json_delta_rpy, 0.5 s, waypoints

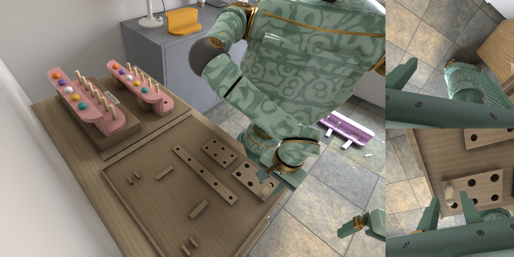R 433 33 89, 0 0 -100, -36 -93 0, 36. L 498 278 111, 0 0 -100, 0 -100 0, 110. Base. Camera 797 -83 638, -63 -25 -74, -42 91 5

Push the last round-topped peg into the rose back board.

{"right": {"position": {"x": 0.6, "y": -0.3, "z": -2.0}, "rotation": {"roll": -0.1, "pitch": 0.0, "yaw": 0.1}, "grip": 0.01}, "left": {"position": {"x": 0.0, "y": -0.6, "z": -0.2}}, "base": {"forward": 0.1, "left": -0.4, "turn_left": 0.0}}
